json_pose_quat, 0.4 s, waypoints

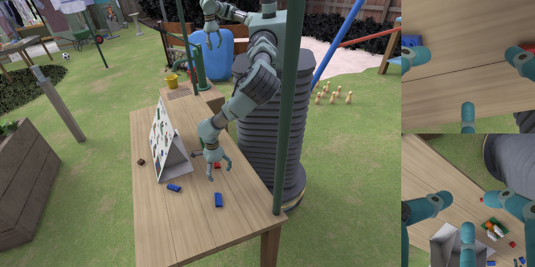R 364 -189 420, 0 0 -100, -69 72 0, 39, tips 0 -28 146, 24 14 146, -24 14 146. L 216 541 83, 0 0 -100, 76 -65 0, 88, tips 0 52 147, 45 -26 146, -45 -26 147. Base. Camera -15 1163 802, 32 -73 -60, -95 -28 -16
{"right": {"position": [0.364, -0.189, 0.420], "rotation": [0.002, 0.372, -0.928, -0.001], "gripper": 0.039, "thumb": [0.000, -0.028, 0.146], "index": [0.024, 0.014, 0.146], "middle": [-0.024, 0.014, 0.146]}, "left": {"position": [0.216, 0.541, 0.083], "rotation": [0.002, 0.909, 0.417, -0.001], "gripper": 0.088, "thumb": [0.000, 0.052, 0.147], "index": [0.045, -0.026, 0.146], "middle": [-0.045, -0.026, 0.147]}, "base": [0.000, 0.000, 0.000]}

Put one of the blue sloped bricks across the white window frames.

{"right": {"position": [0.365, -0.188, 0.420], "rotation": [0.002, 0.371, -0.928, -0.001], "index": [0.024, 0.014, 0.147], "middle": [-0.024, 0.014, 0.147]}, "left": {"position": [0.172, 0.640, 0.063], "rotation": [0.000, 0.919, 0.395, 0.001], "gripper": 0.089, "index": [0.046, -0.027, 0.146], "middle": [-0.045, -0.026, 0.146]}}
